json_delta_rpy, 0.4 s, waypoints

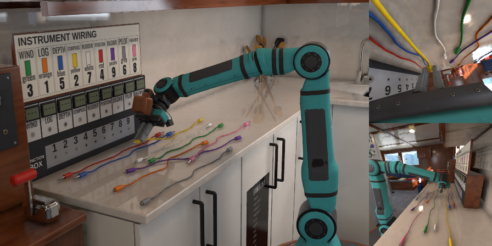R 680 251 64, 11 76 -64, -99 15 1, 12. Camera -210 1647 541, 44 -86 -25, -89 -45 -2

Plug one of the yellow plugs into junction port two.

{"arm": {"position": {"x": 17.1, "y": 68.5, "z": 7.6}, "rotation": {"roll": 0.4, "pitch": -0.5, "yaw": -27.9}, "grip": 0.00}}
